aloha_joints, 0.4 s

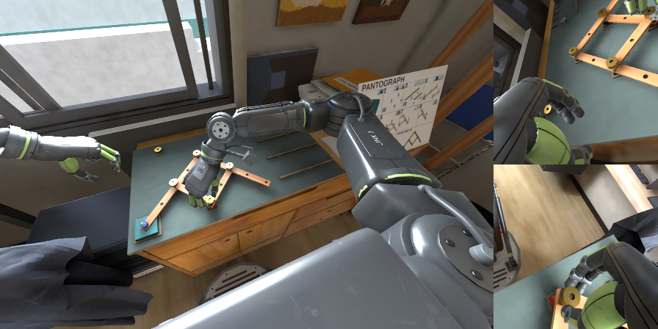R joints 85 31 -93 107 113 -61 -53, 346 -6 56, 1 -1 -100, -52 86 -1, 18, tips 14 28 124, 23 61 125, 6 61 125, -10 40 58, -21 40 52. L joints 92 62 -87 95 115 -65 -41, 488 244 133, 0 0 -100, -34 94 0, 36, tips 14 -22 124, 23 -73 126, 6 -72 125, -10 -40 66, -21 -39 60. Torso joints 361. Base. Head -21 51. Camera 94 -26 504, 58 -23 -78, -36 -93 0
[1.604, 1.078, -1.520, 1.653, 2.004, -1.136, -0.723, 0.37, 0.014, -0.022, 0.124, 0.023, -0.073, 0.126, 0.006, -0.072, 0.125, -0.010, -0.040, 0.066, -0.021, -0.039, 0.060, 1.488, 0.544, -1.620, 1.870, 1.970, -1.073, -0.929, 0.19, 0.014, 0.028, 0.124, 0.023, 0.061, 0.125, 0.006, 0.061, 0.125, -0.010, 0.040, 0.058, -0.021, 0.040, 0.052, 0.361, 0.000, 0.000, 0.000, -0.372, 0.890]

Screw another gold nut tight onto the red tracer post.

[1.593, 1.079, -1.524, 1.653, 2.001, -1.124, -0.729, 0.37, 0.015, -0.022, 0.124, 0.023, -0.073, 0.126, 0.006, -0.072, 0.125, -0.010, -0.040, 0.066, -0.021, -0.039, 0.060, 1.513, 0.622, -1.678, 2.007, 1.764, -0.878, -0.520, 0.03, 0.018, 0.051, 0.117, 0.022, 0.050, 0.122, 0.005, 0.051, 0.121, -0.011, 0.041, 0.056, -0.021, 0.042, 0.051, 0.367, 0.000, 0.000, 0.000, -0.370, 0.891]
